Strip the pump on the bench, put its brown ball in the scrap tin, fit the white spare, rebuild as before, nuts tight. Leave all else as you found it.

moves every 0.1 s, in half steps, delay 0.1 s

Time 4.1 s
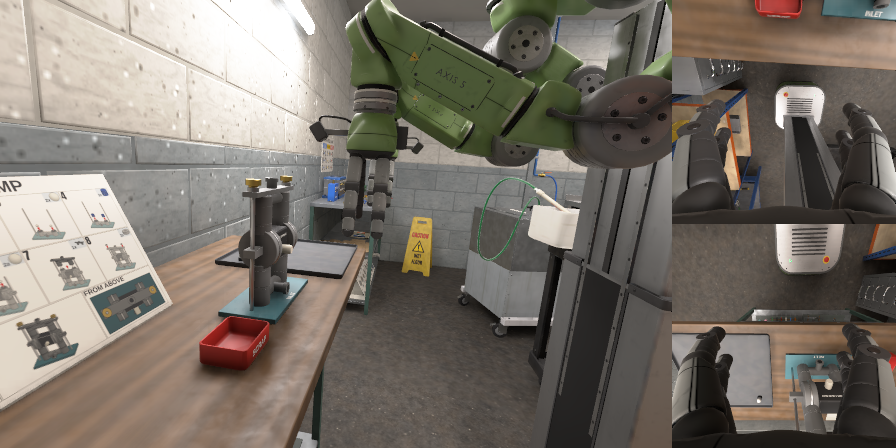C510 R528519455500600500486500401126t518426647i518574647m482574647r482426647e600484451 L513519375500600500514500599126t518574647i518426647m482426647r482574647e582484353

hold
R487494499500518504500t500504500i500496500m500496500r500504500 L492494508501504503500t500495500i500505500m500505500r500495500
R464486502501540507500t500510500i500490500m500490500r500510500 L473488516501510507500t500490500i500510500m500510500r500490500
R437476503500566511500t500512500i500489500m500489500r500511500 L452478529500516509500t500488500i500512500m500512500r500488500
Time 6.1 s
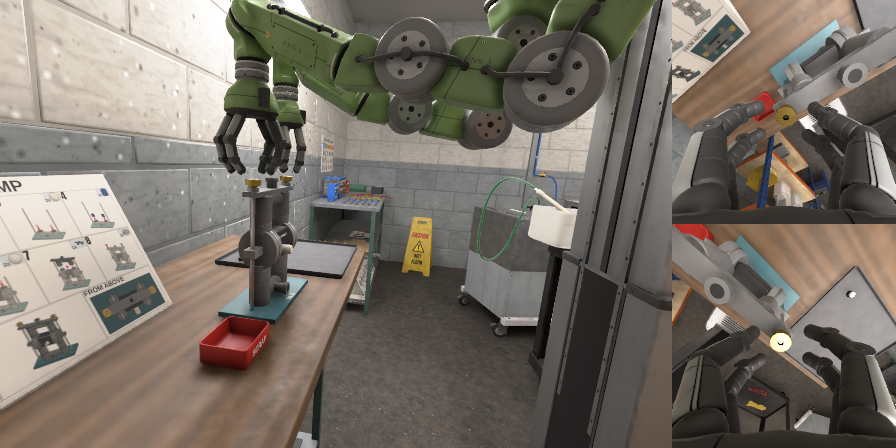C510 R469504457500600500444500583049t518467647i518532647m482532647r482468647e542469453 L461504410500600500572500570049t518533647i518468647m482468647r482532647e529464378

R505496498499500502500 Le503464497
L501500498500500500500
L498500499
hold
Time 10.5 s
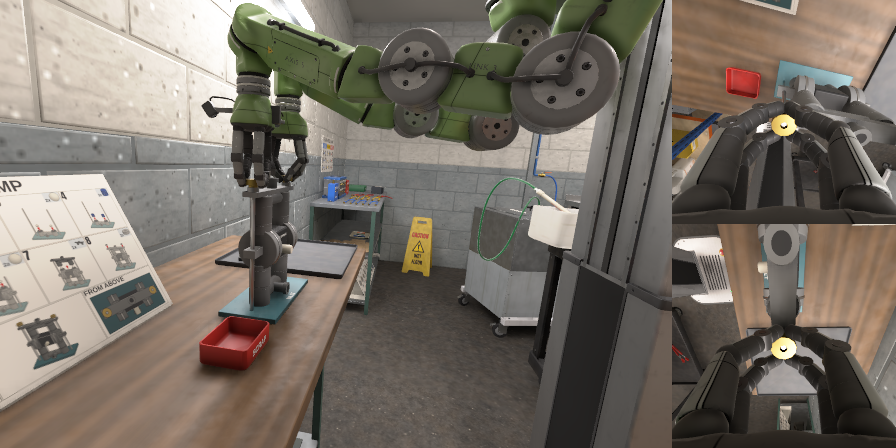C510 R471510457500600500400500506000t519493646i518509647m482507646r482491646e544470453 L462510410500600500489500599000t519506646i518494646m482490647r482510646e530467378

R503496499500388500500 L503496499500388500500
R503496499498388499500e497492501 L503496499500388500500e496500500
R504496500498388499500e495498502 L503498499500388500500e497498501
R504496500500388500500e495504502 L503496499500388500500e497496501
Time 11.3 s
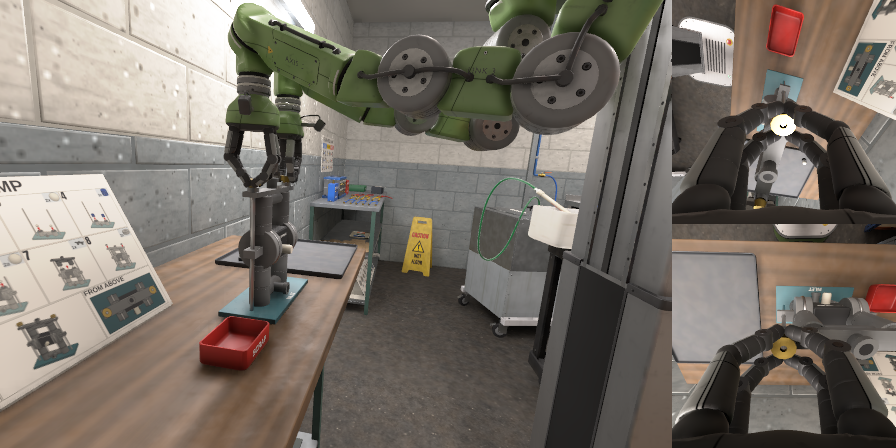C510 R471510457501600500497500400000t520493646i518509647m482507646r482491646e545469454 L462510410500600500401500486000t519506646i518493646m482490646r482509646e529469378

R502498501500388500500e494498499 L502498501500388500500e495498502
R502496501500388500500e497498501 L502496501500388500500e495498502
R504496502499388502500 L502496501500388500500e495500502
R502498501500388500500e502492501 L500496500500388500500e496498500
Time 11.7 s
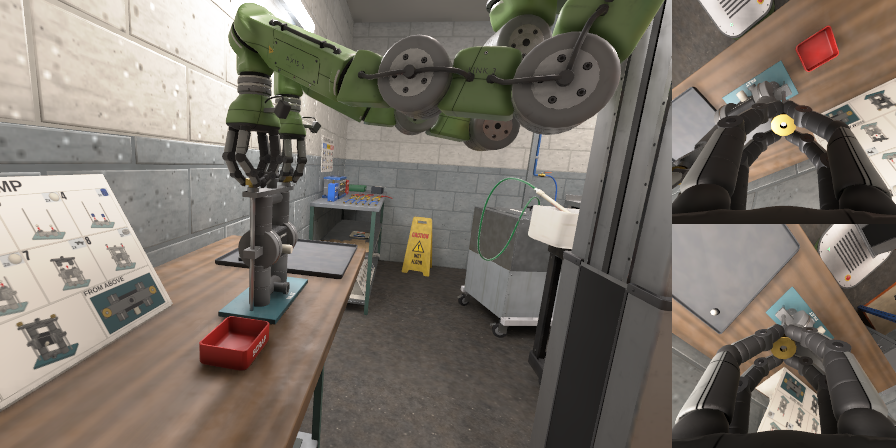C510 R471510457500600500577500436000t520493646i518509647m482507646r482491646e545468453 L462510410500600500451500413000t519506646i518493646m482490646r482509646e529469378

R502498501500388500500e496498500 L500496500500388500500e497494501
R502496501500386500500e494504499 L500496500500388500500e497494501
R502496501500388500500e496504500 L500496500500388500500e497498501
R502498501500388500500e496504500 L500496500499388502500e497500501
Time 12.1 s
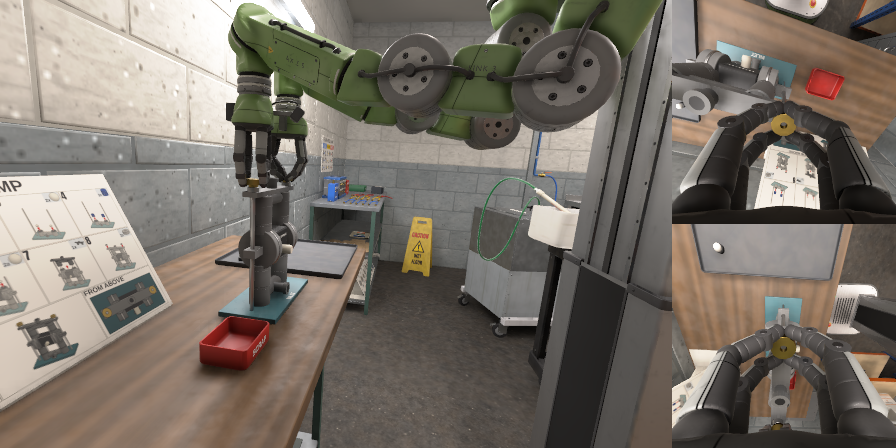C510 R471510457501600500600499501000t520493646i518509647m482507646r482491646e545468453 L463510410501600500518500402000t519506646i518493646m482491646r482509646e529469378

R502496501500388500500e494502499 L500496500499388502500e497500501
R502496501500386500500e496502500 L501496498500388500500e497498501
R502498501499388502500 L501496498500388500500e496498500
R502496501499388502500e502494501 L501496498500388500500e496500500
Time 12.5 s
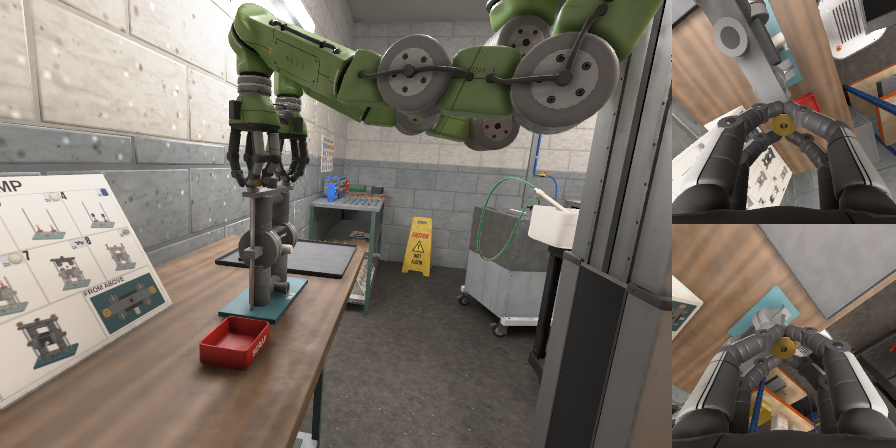C510 R471510457500600500561500579000t520493646i518509647m482506646r482491646e545468453 L462510410501600500589499454000t519506646i518493646m482491646r482509646e529469378

R502496501500388500500 L501496498499388502500
R501498498500390500500 L501496498501390503500
R501496498500406500500 L501498498501406503500
R503496499500426500500 L501498498500426500500
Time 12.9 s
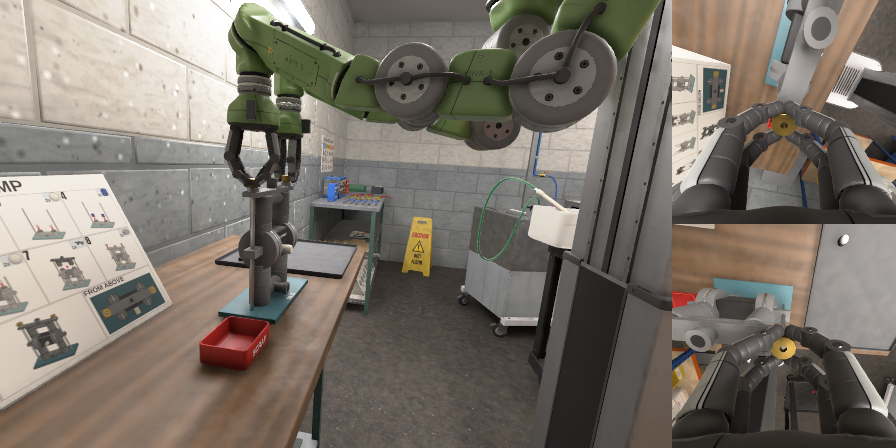C510 R471510457500600500497500600000t520493646i518508647m482506646r482491646e546466453 L462510410500600500598500520000t519506646i518493646m482491646r482509646e529471379

R501498498500456500500 L501498498500456500500
Re497486501 Le496506500
Li500511495
R503498499500500500500t499506497i500488495m500491496r500511495
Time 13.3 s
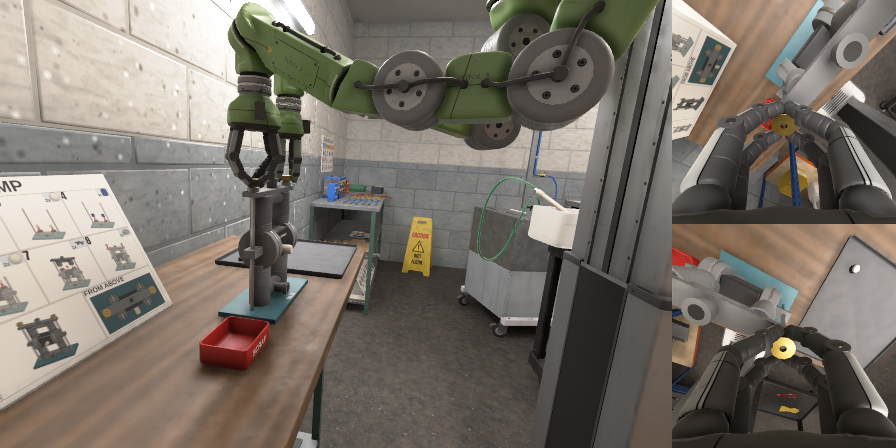C510 R471509457500600500470500596000t520493646i518508647m482506645r482491646e546463453 L462510410500600500589500546000t519506646i518493646m482491646r482509646e528474379

Rt499505498i500489496m500493497r500509496 L501496498500500500500
Rt499504498i500490496
Rm500493497 Lm500512495r500488495
R503498499500502500500t499501499i500495497m500498498r500505498 L503498499500502500500t499497498i500506497m500507497r500493497
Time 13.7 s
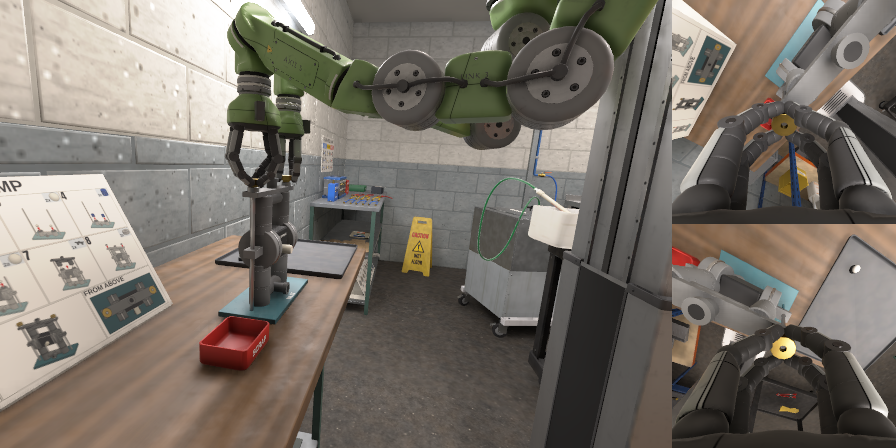C510 R471509457500600500470500595000t520493646i518509647m482506646r482491646e546463453 L462510410500600500589500546000t519506646i518493646m482491646r482510646e528473379

R503498499500504500500t499494500i500503499m500506500r500497499 L503498499500504500500t499506500i500496500m500498499r500502499
R503498499500508500500t499490501i500509500m500511501r500492500 L503498499500510500500t499511501i500489501m500491501r500508501
R503498499500516500500t499490501i500510500m500511501r500491500 L503498497500518500500t500512501i500488501m500491500r500508500
R503498499500542500500t499492501i500508500m500510501r500492501 L503498499500544500500t500510501i500490501m500491501r500508501
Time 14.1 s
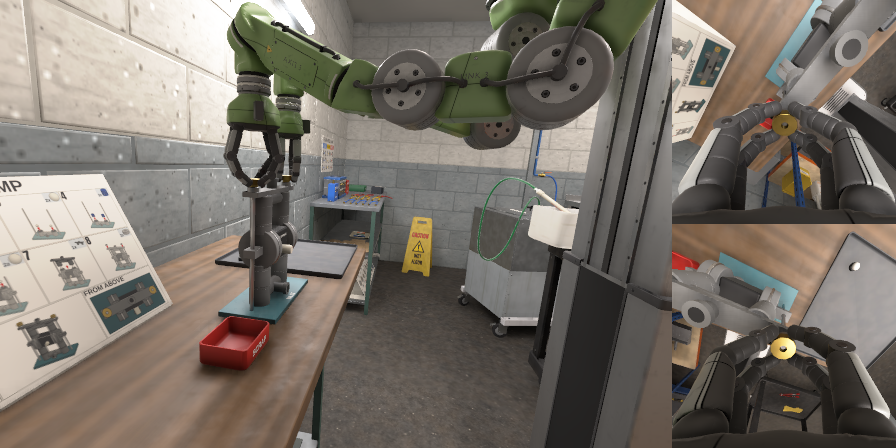C510 R471509457500600500474500597013t519485646i518514646m482513646r482486646e546463453 L462509410500600500591500542011t518514646i518487646m482486646r482514646e528473379

R503498499500570500500t500498500i500503500m500504500r500497500 L503498499500570500500t500503500i500496500m500496500r500504500
R503498499500594500500m500501500r500499500 L503498499500594500500m500499500r500501500
R503498499500606500500m500499500 L503500497500606500500
R503498497500614500500 L503498497500614500500t500499500m500501500r500499500
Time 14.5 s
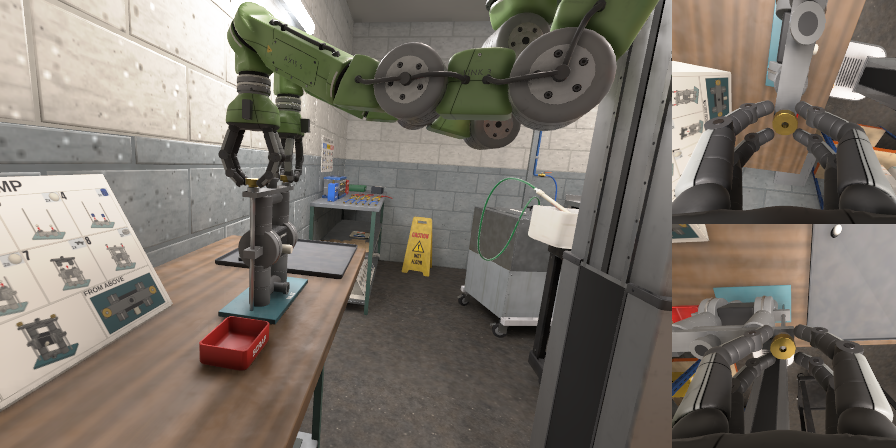C510 R471509457500600500528500596022t519481647i518519646m482519647r482481646e546466454 L462510410500600500599500489022t518519647i518481646m482481647r482519647e528471379

R503498497502616501500 L503498499500614500500
R503498499502616501500 L503498499500616500500
R503500499500614500500 L503498499500614500500
R503500499500614500500 L503498499500614500500
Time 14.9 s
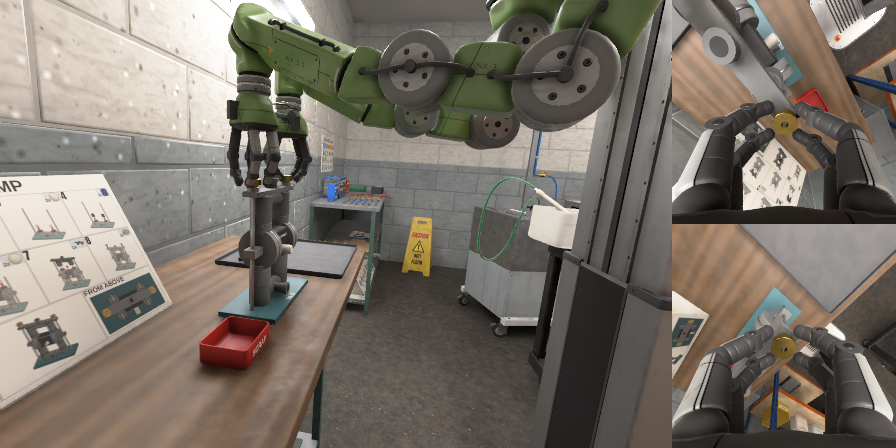C510 R471509457500600500594500535021t519481647i518519646m482519647r482481646e544471454 L462509410500600500551500414022t518519647i518481646m482482646r482519647e530466378

R503500499500614500500 L503498499500614500500
R503498499500614500500 L503498499500614500500
R503498499500614500500 L503498497500614500500
R503498499500614500500 L503498499500616500500e498490499
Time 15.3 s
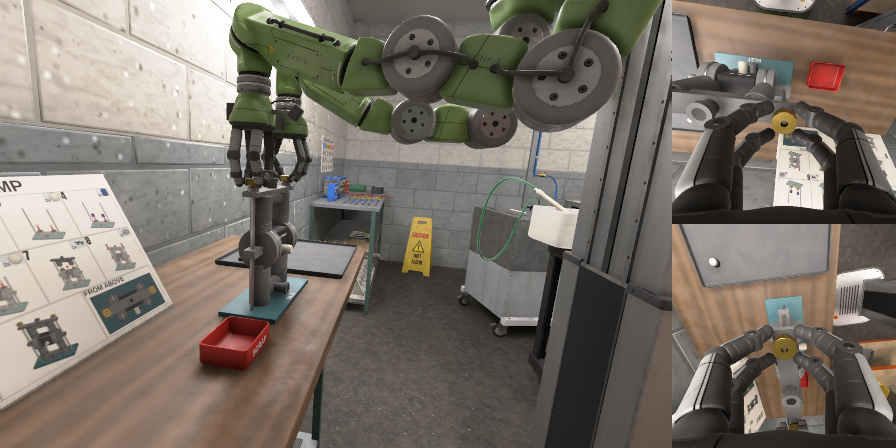C510 R471509457500600500593500464021t519481647i518519646m482519647r482481646e543474454 L462509410500600500481500402022t518519647i518481646m482482646r482519647e530463378

R503498497500614500500 L503498499500616500500
R503498499500616500500 L503498499500616500500e497498501
R503498499500616500500 L503498499500614500500e497504501
R503498499500616500500 L503500497500614500500e496506500
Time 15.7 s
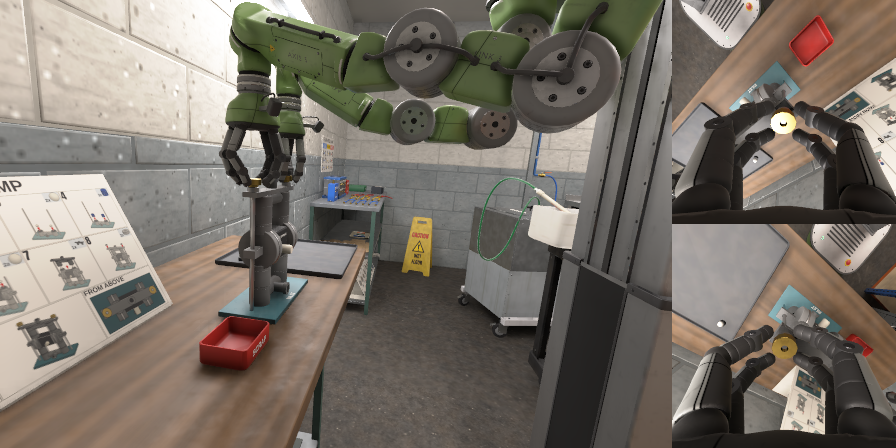C510 R471509457500600500527500404021t519481647i518519646m482519647r482481646e543475454 L462509410500600500410500456022t518519647i518481646m482482646r482519647e531462378

R503498499500614500500 L503498499500616500500
R503498499500614500500 L503498499500616500500e497498501
R503498499500616500500 L503498499500616500500e497504501
R503498499500616500500 L503498499502614501500
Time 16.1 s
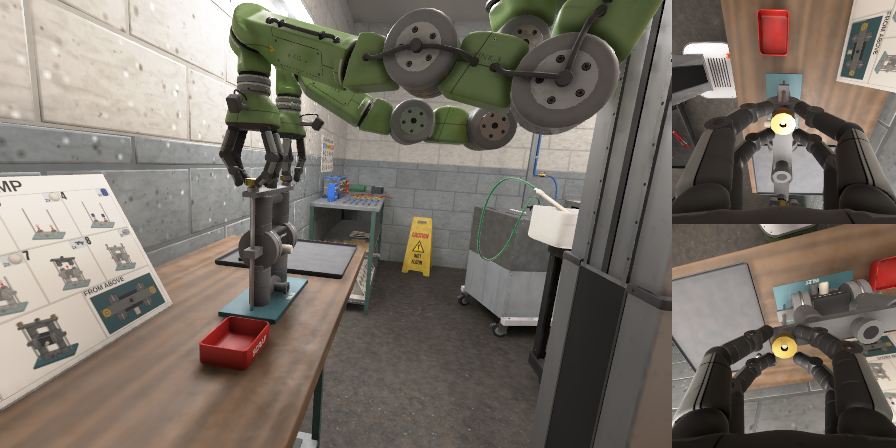C510 R470509457500600500457500410021t519481647i518519646m482519647r482481646e543475454 L462509410500600500404500527022t518519647i518481646m482482646r482519647e531461378

R503498499500614500500e496498500 L503498499502614501500e497500501
R503500499500614500500e496496500 L503498497500616500500e497504501
R503500497500614500500 L503500497500616500500
R504496500502616501500 L503498499500616500500
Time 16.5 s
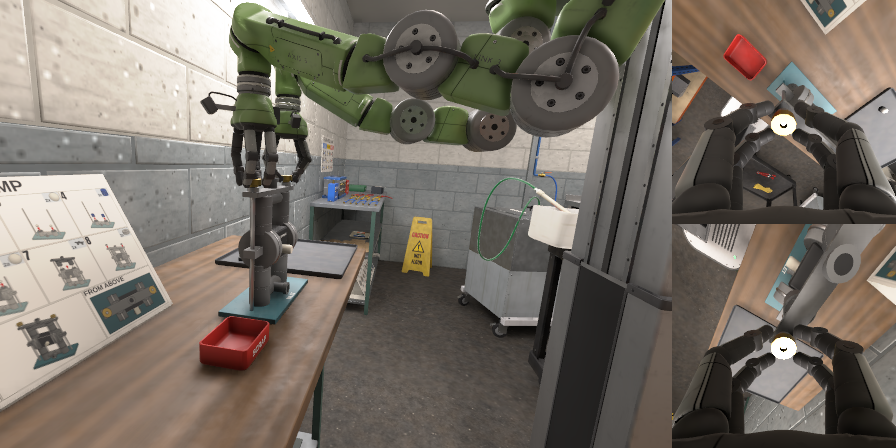C510 R470509457500600500404500470021t519481647i518519646m482519647r482481646e543474454 L462509410500600500455500589022t518519647i518481646m482482646r482519647e531462377

R504498500502616501500 L503498499500614500500
R503498499500616500500e504474500 L503498499502614501500e495512502
R503498499499612502500e504472500 L503498499502612501500e495526502
R503498499499596502500 L503500497499596502500
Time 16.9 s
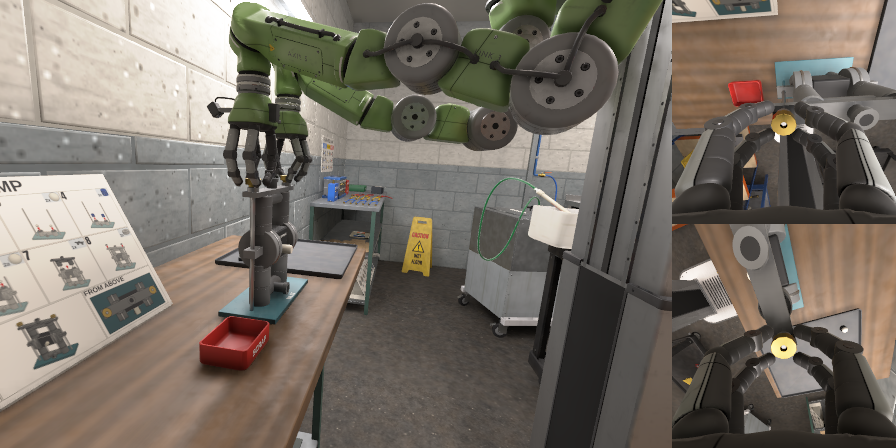C510 R470509457501600500414501551021t519481647i518519646m482519647r482481646e543473454 L462509410500600500535500594022t518519647i518481646m482482646r482519647e531460377

R503500499500576500500 L503500497499576502500
R503498499500544500500 L503498499500544500500
hold
R503498499502502501500
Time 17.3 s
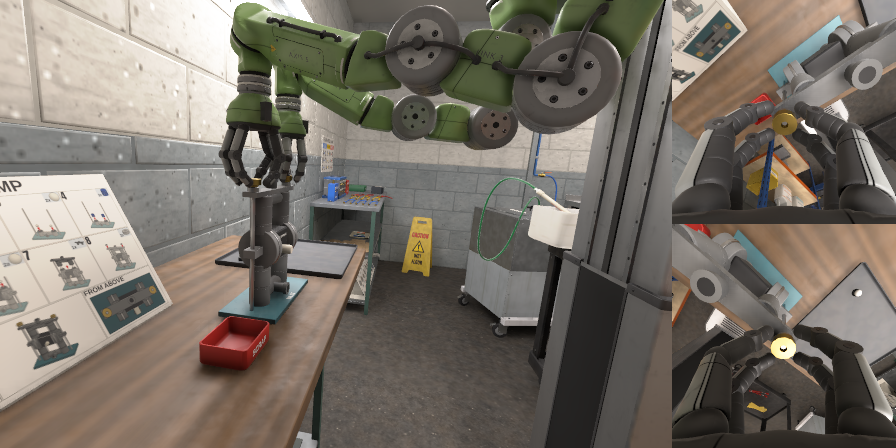C510 R471509457500600500445500583021t519481647i518519646m482519647r482481646e543472454 L462509410500600500573500568022t518519647i518481646m482482646r482519647e531460377

hold
hold
R503498499500498500500t500503500i500498500m500497500r500502500 L503500499500498500500t500497500i500502500m500502500r500497500
R503498499500494500500t500505500i500495500m500495500r500504500 L503500499500496500500t500495500i500505500m500505500r500495500
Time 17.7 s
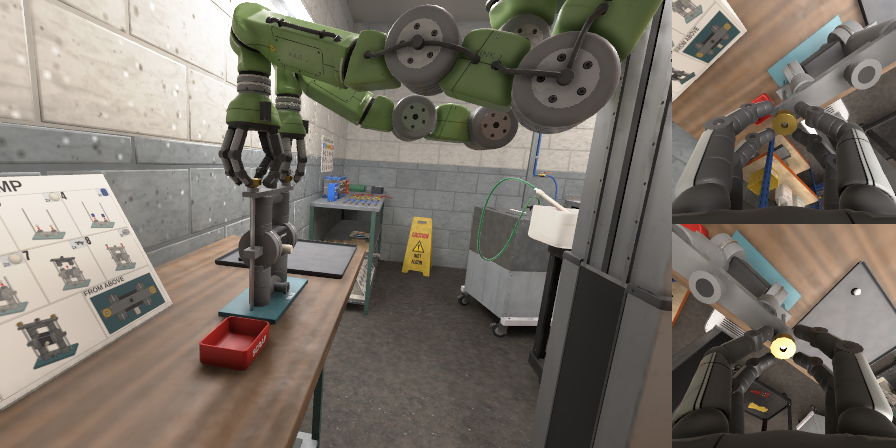C510 R471509457500600500445500583021t519481647i518519646m482519647r482481646e543472453 L462509410500600500573500569021t518519647i518481646m482482646r482518647e531460377

R503498499500490500500t500505500m500495500r500504500 L503498499500490500500t500495500r500495500
R504498500500482500500t500505500i500495500m500495500r500504500 L504498500500482500500t500495500i500505500m500505500r500495500
R504500500500462500500t500505500i500495500m500495500r500504500 L503498499500462500500t500495500i500505500m500505500r500495500
R503498499500440500500r500504500 L503498499500440500500i500505500
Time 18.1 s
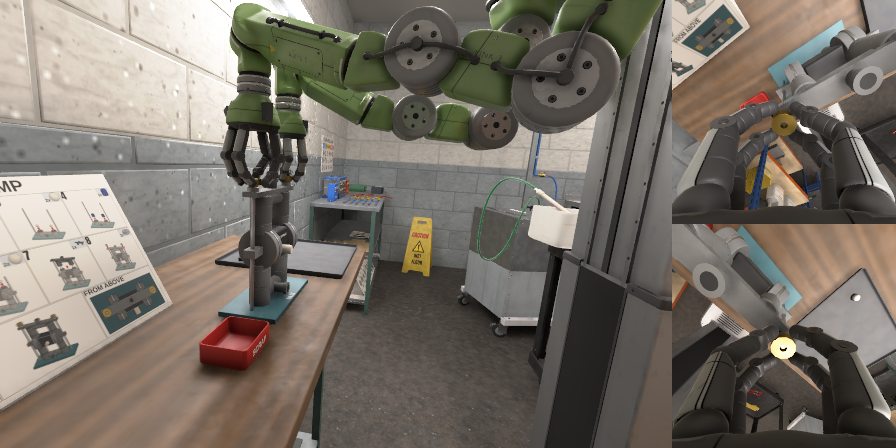C510 R471509457500600500436500577009t519488647i518513647m482513647r482486646e544472453 L462509410500600500565500576010t518512647i518486646m482487647r482513647e531461377

R503498499500414500500t500501500i500499500m500499500r500502500 L503498497500414500500t500498499i500504499m500505498r500496498
R503498499498396499500t500503498i500495498m500495498r500504498 L503498499500396500500t500495497i500507496m500509496r500492496
R504498500498386499500t499506497i500490496m500490496r500509496 L503498499500386500500t500493496i500509495m500511495r500490495
R504498500500386500500t499508496i500487494m500487494r500512495 L503498499499384502500m500509496
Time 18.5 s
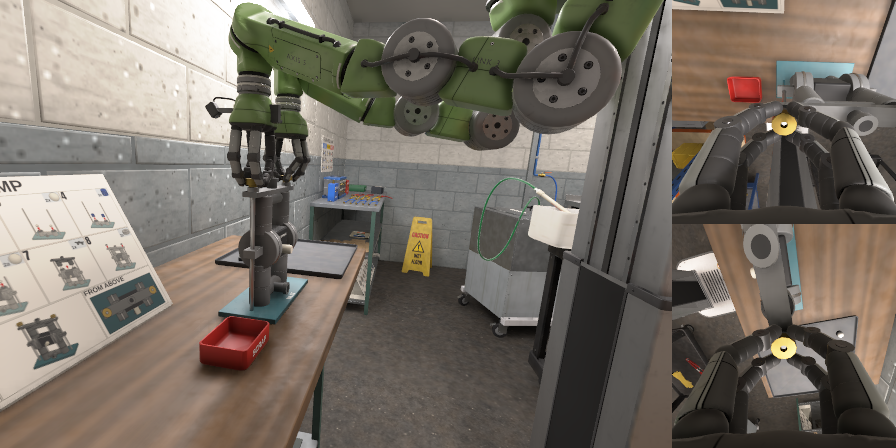C510 R471509457501600500403501524004t519491646i518511646m482510646r482489646e544469454 L462510410501600500507500600003t519510646i518491645m482490646r482509645e530464378

R503498499499384502500 L503496499499384502500t500492497i500509496m500511496r500490496
R503496499499384502500m500490495r500509496e499492502 L503496499500384500500m500510496e492512503
R504496500500384500500e494498499 L503496499500384500500e493502501
R504496500500384500500 L503496499500384500500m500510496r500490496e495500502
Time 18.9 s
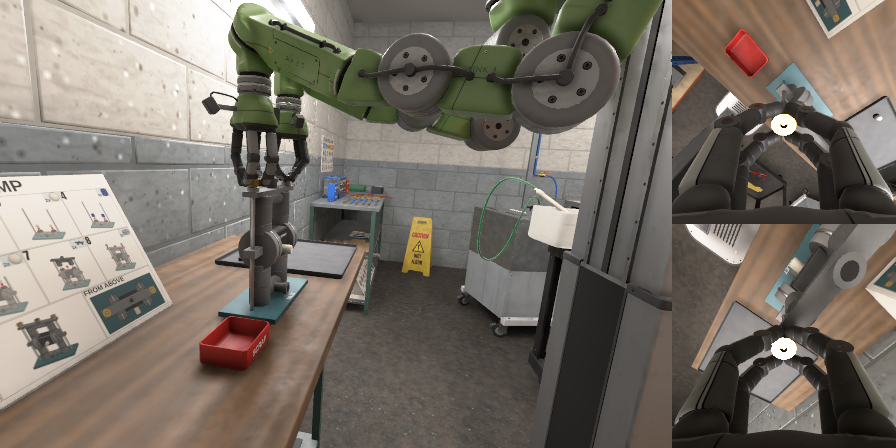C510 R471510457500600500424500436001t519492645i518510646m482507645r482491645e546467453 L462510410500600500423500564000t519508645i518491645m482491645r482508645e530469378

R503496499500384500500e497488501 L503496499500384500500e495500502
R504496500500384500500e496496500 L503496499500384500500e495498502
R504496500500384500500e494504499 L503496499500384500500e495496502
R504496500500384500500e493504501 L503496499500384500500i500510496m500511495e497496503
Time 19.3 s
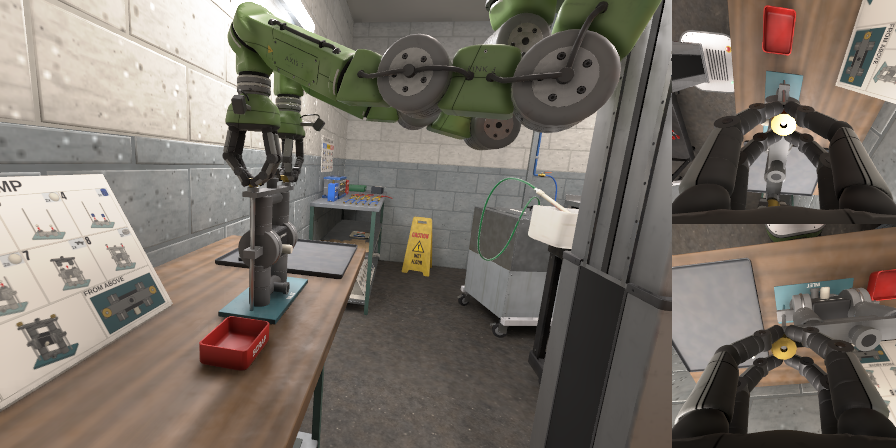C510 R471509457500600500486500401001t519493645i518509646m482507645r482491645e546466453 L462510410500600500400500498000t519508645i518491645m482491646r482508645e529469378

R504496500500384500500e496504500 L503496499500382500500e495498502
R504496500500384500500e496502500 L503496499500384500500e495500502
R504496502500384500500e494500499 L503496499500384500500e495498502
R502496501500384500500 L503496499498384499500e495498502
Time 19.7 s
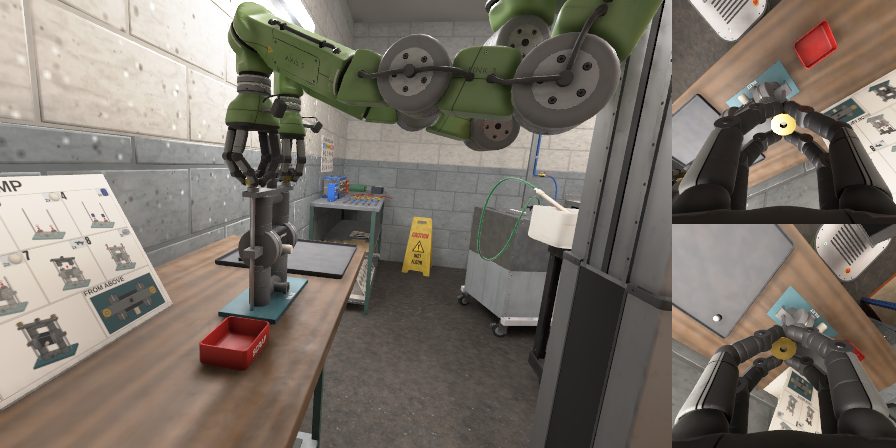C510 R471509457501600500564500423001t519492645i518509646m482507645r482491645e545466453 L462509410500600501435500424000t519508645i518491645m482491646r482508645e530469378

R502496501499384502500 L503496499498384499500
R504496502499382502500 L502496501500384500500
R504496502500384500500e500492500 L502496501502384501500
R502496501500384500500 L503496499500384500500
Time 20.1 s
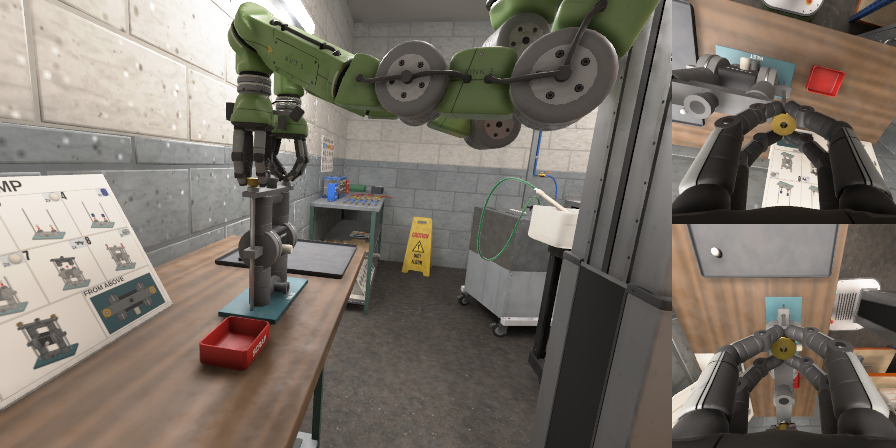C510 R471509457500600500600500506001t519493645i518509645m482507645r482491645e546463453 L462509410500600500523500403000t519508646i518491645m482491645r482508645e528472379

R502496501500384500500 L503496499500384500500
R502496501499384502500 L502496501500384500500
R503496499499384502500e493512501 L503496499500384500500e503472497
R503496499500382500500e491522500 L503496499500384500500
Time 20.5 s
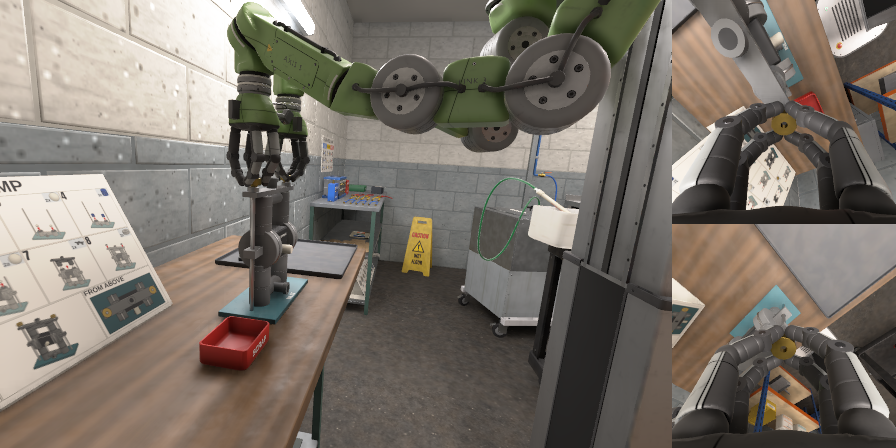C510 R471509457500600500571500571001t519492645i518509645m482507645r482491645e547461453 L462509410500600500582500443000t519508646i518492645m482492645r482508646e528475379

R503496499500382500500 L503496499500382500500
R503496499500386500500e495500502 L503496499500386500500e496498500
R503496499499404502500 L503496499500402500500e500490500
R503496499499424502500 L503496499501424503500
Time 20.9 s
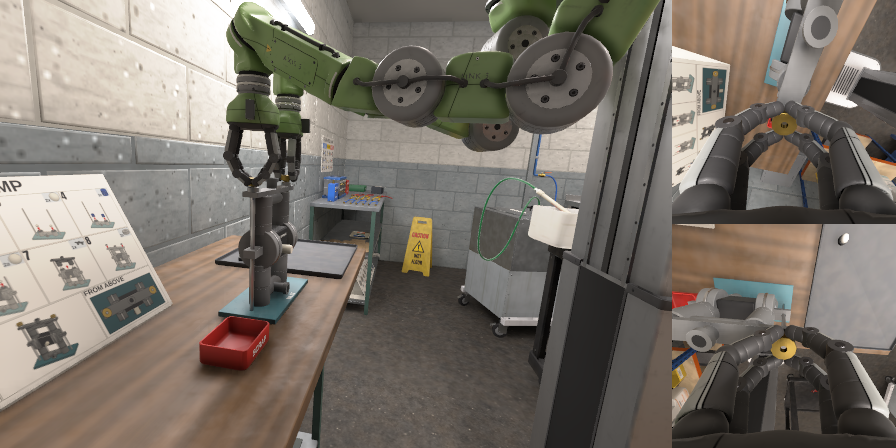C510 R471509457501600500497500600001t519493645i518509645m482507645r482491645e546463453 L462509410501600500598499520000t519508646i518492645m482492645r482508646e528472379

R503496499500456500500 L503498499501456503500
Rt499505498i500491496m500493497r500507497
R503496499500498500500t499504499i500493497m500495498r500505498
Lt499493497i501509496m501510496r501489495
